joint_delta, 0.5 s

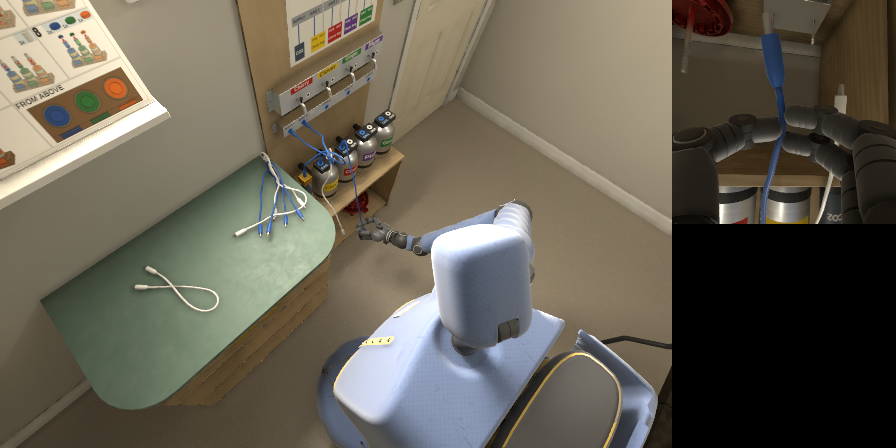R joints 4 59 -67 88 36 -8 -29, 613 -494 416, 88 11 -46, -13 99 -1, 0, tips 0 -13 159, 15 10 160, -15 9 160. Torso joints 641. Base. Camera 152 232 1950, 32 -36 -88, -69 -72 5

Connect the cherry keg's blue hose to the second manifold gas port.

R535524519540442460508499t500509495i500493497m500491495 B500500500
